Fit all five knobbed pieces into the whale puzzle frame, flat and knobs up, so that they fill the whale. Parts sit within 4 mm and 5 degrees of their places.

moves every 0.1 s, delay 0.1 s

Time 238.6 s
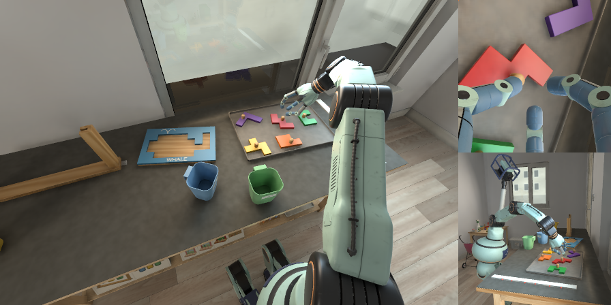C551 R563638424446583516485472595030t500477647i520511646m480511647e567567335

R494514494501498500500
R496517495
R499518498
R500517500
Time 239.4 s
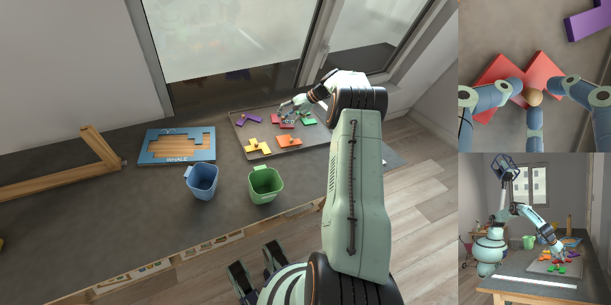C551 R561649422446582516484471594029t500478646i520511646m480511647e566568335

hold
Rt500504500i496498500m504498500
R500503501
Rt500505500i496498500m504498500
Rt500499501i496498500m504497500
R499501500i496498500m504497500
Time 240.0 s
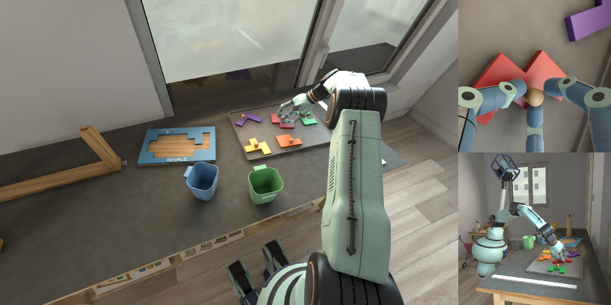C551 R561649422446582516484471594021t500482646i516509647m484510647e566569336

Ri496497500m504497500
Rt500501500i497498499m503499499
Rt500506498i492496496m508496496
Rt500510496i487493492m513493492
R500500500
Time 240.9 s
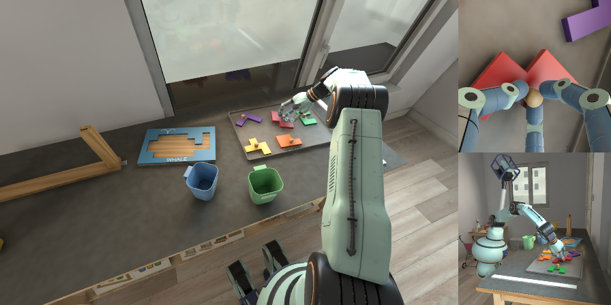C551 R560647422447583515483472594014t500484646i512507646m487507646e565567335

R500476500
R500481500500500498500
R500489500
hold
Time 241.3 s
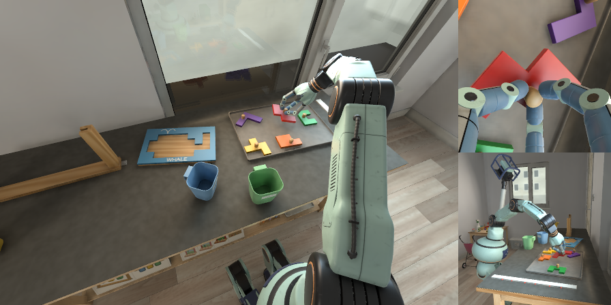C551 R561636422450585515482473595013t500484646i512506645m487507646e564562333

hold
Rt500507497i493497497m509494495
R498500500
R489497499499503500500
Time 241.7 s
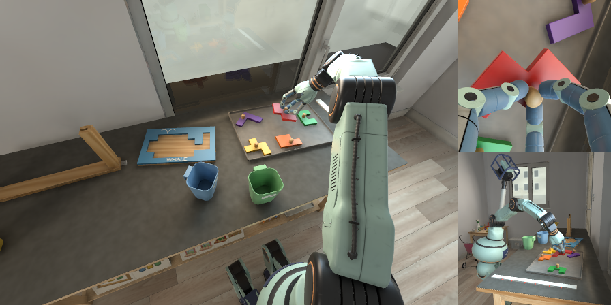C551 R560635422450585515482473595013t500484646i512507645m487507646e564561333

R477495499499506500500
R461494497500510499500
R448494496499514498500
R441495494499517498500t500508496i491496496m510492494
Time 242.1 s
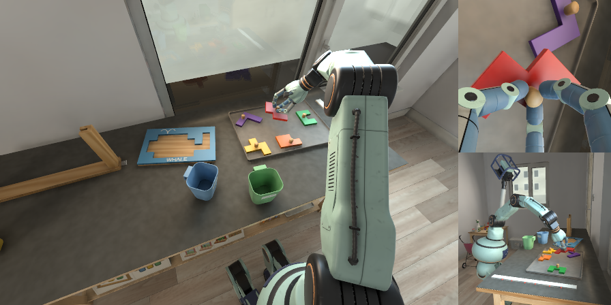C551 R548633421453586520493474596013t500484646i512507645m487507646e557554331

R439498494499517498500t500509495i490495495m511491493
R439499493499517499500t500511495i489494494m513491492
R437499492498518499500
R437499491498518499500
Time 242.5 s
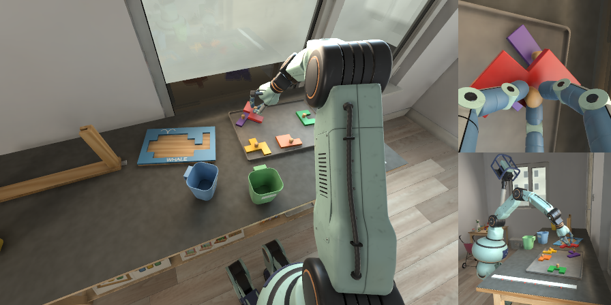C551 R521633419461587529518476595013t500485645i512507645m487507646e542541324

R438500490499517499500
R438500488498517499500
R440499486498517499500
R440500485498518499500t500507496i494497497m508493495
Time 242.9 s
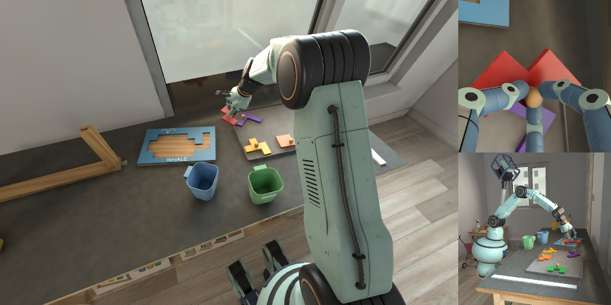C551 R494633415472589536542478588013t500485645i512507645m487507646e527536318

R440500484498518500500
R439500482498518500500
R441500480498518500500t500507497
R441500478498519500500
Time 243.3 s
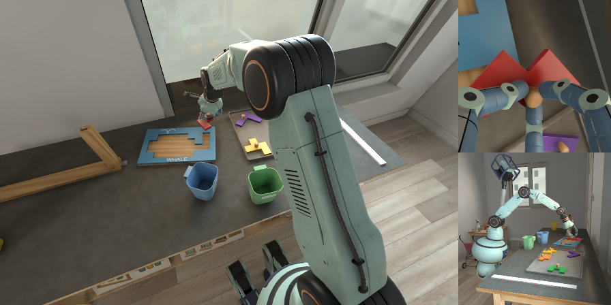C551 R468633408483590539563480575013t500484645i512507645m487507646e514536314

R443500478499518500500
R443500477499518500500i495497498
R444500476498518500500
R442500474498518501500
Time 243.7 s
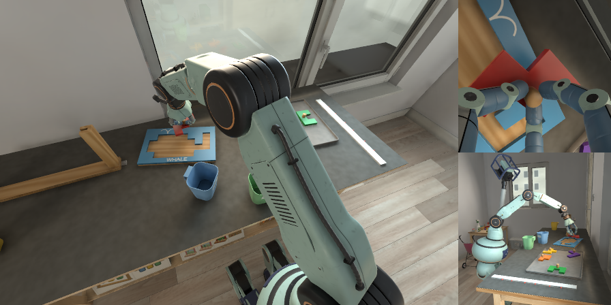C551 R443633398494591540581481555013t500484645i512507646m487507646e500542311

R445501474498518501500i494497497
R449506475498517501500t500508496i493497497m509493495
R457512479499514501500i494497497
R474519487499508500500
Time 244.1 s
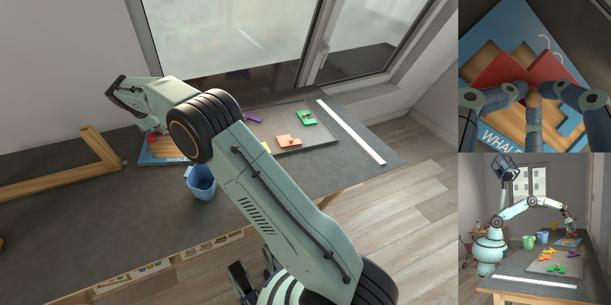C551 R420634387504592538593483533013t500484645i512507646m487507646e484555309

R490523495
R499518500i495497497
R500509500
R500503500
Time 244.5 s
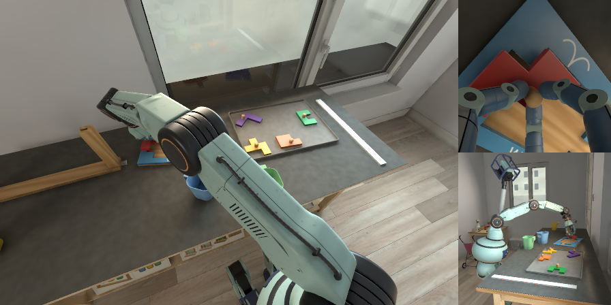C551 R416642385506593537594483529013t500484645i512507646m487507646e478564309

hold
hold
hold
R503501502
R505503505499500498500
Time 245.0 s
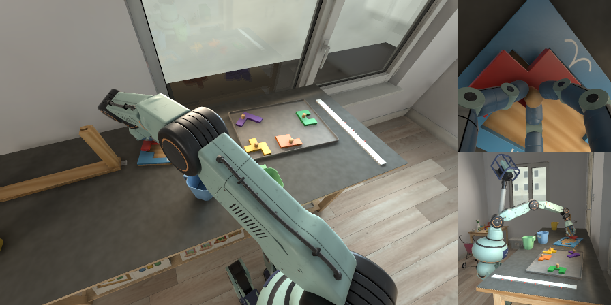C551 R416643385505593537594483529013t500484645i512507646m487507646e478564309

R505503506499499498500
R505504505499499498500
R503502503
R501501501
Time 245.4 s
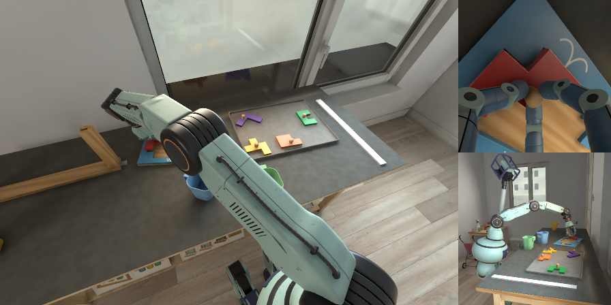C551 R418644387507593536594481530013t500484645i512507646m487507646e478567310

Ri496497498
hold
hold
R500500501498500498500
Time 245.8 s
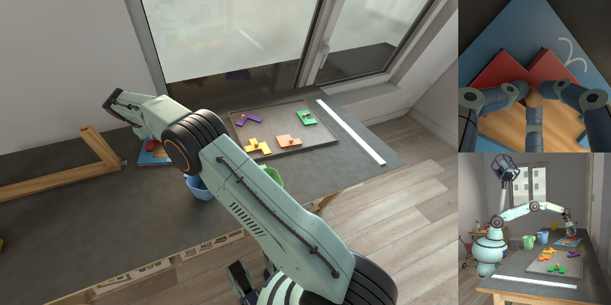C551 R418644387508593536593481530013t500484645i512507646m487507646e478567310

R499501502495500495500
R499503501494500495500
R500505500t499509496i495497498m510492494
R500504500t499508496m509493494
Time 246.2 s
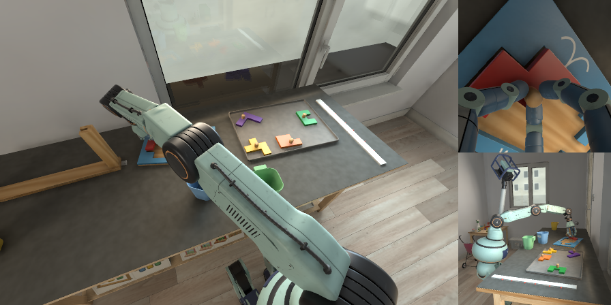C551 R418645388513595530592478531013t500484645i512507646m487507646e476577312

R499502500m509493495
R498502501
R499504501501500501500
R500506500503500502500
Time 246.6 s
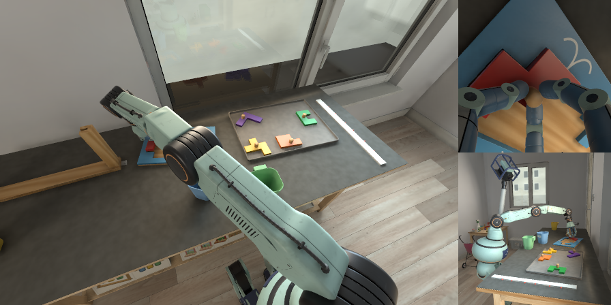C551 R418647388513595530592478531013t500485645i512507646m487507646e475580312

R502505499504500504500
R502504499503500504500i496498498
R501503499t499509496i495497497m510492494
Rt499508496i496498498m509492494
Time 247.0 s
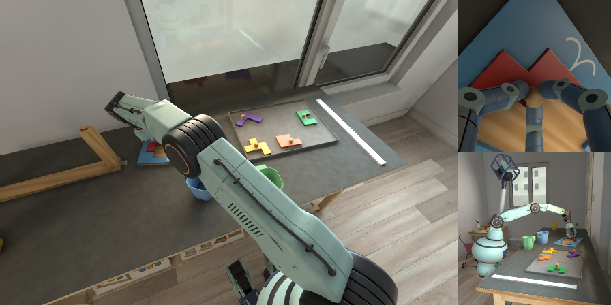C551 R418649388508594534593481530013t500485645i512507646m487507646e477571311

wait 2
Rt500505498i498498499m506495497
R500499500t500501500i499500500m501499500
Rt500498500i501501500m499501500
R500499500t500496500i503502500m497502500
Rt500496500i504502500m496502500
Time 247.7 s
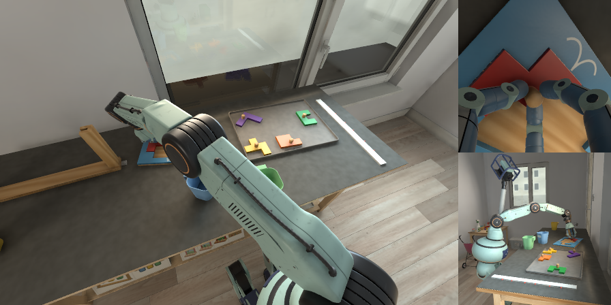C551 R418649387508594534593481530015t500484646i513507646m486508646e477571311

R500497500t500497500
R500489500i505502500m497502500
R500480501500499500500t500498501i504502500m497502500
R502470503500497500500t500498501
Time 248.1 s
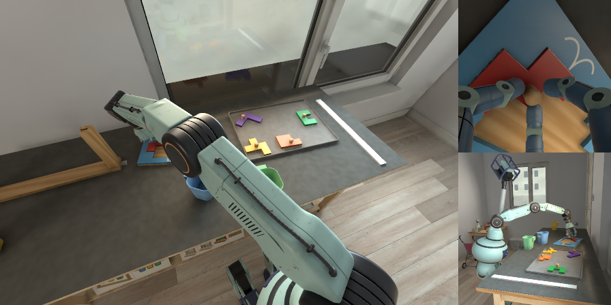C551 R418647387508594534593481530024t500480645i517510646m482510646e478570311

R508467506500495500500
R521474516501487499500
R534485526501478498500t500499500
R541494531501474497500
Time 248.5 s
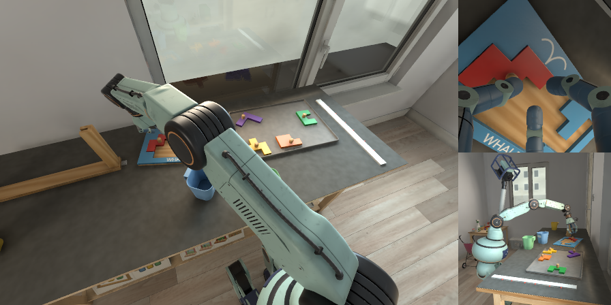C551 R422634391505593536589480540029t500478646i520511646m480512646e482561311

R542498532502473497500
R542499530502472498500
R544499528502472498500
R546500526502473498500
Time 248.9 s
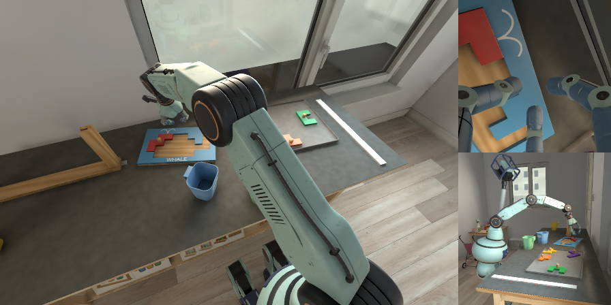C551 R440633404494593537565475572030t500477646i520511646m480512646e496551315

R546500524502473498500
R547500522503472498500
R548499520503472498500
R549500518503472498500
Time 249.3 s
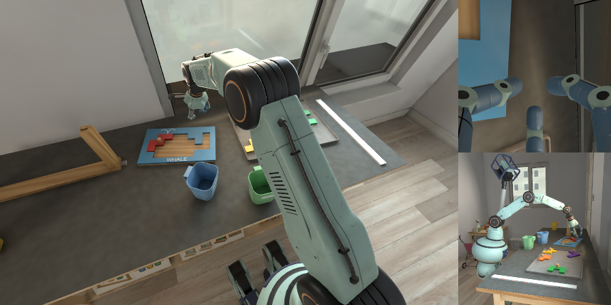C551 R460633415481592535530471591030t500477646i520511646m480512646e509546319

R551500516503472498500
R553500514503472498500
R553500512503472499500
R554500510503471499500
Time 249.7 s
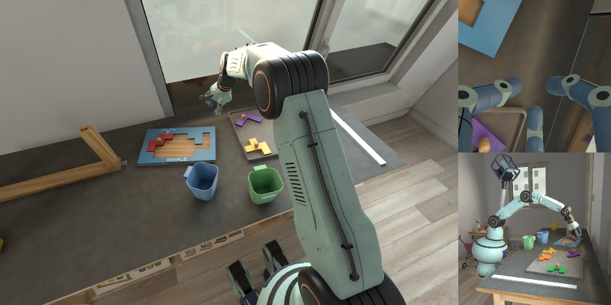C551 R482632421470591529490467594030t500477646i520511646m480512646e521546324

R553501508503472499500
R551506507503474500500
R545512506503477500500
R527517504502486500500
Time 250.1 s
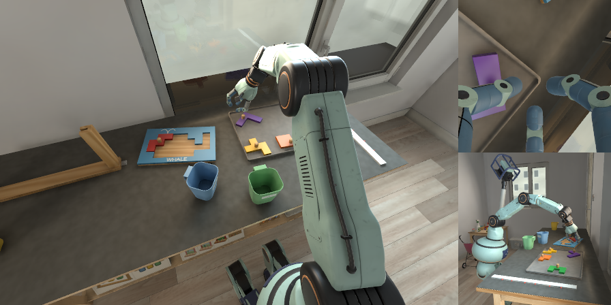C551 R505633425460590519453463580030t500477646i520511646m480512646e534551330

R509519501
R500513500
R499505500
R500502500
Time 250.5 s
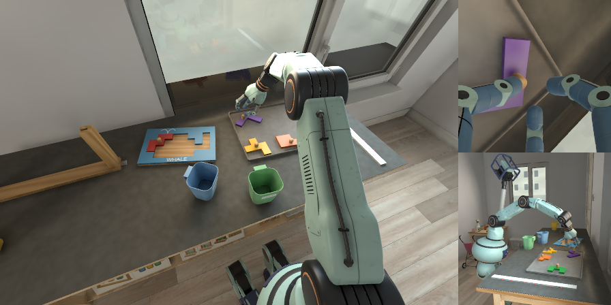C551 R512640425458589515444461573030t500477646i520511646m480512646e538557334

hold
hold
hold
R502507499
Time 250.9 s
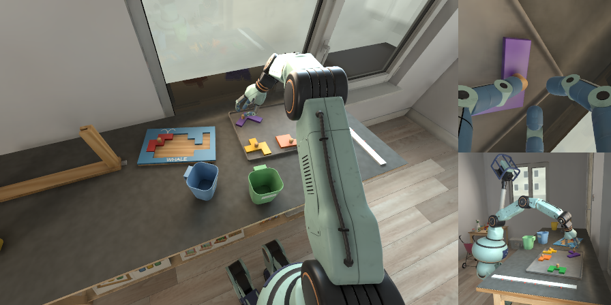C551 R512640425458590515444461573030t500477646i520511646m480512646e538557334

R503515499
R502518499
R501516500
R500510500
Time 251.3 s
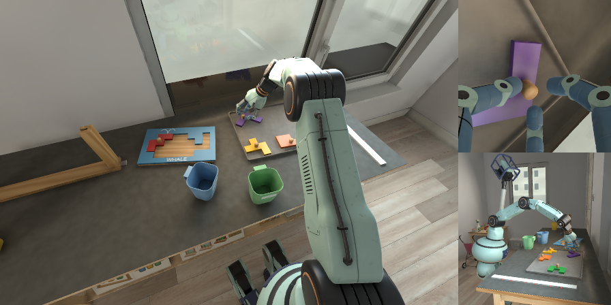C551 R513646425458590515444462573030t500477646i520511646m480512646e538559335

hold
hold
hold
R500502500t500504500i496498500m504498500
R500503501
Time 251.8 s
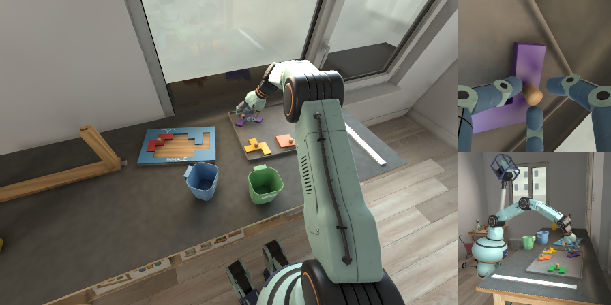C551 R513648425458590515444461573029t500477646i520511646m480512646e538560335

Rt500504500i496498500m504498500
Rt500504500i496498500m504497500
Rt500504500i496498500m504497500
Rt500504500i496498500m500499500
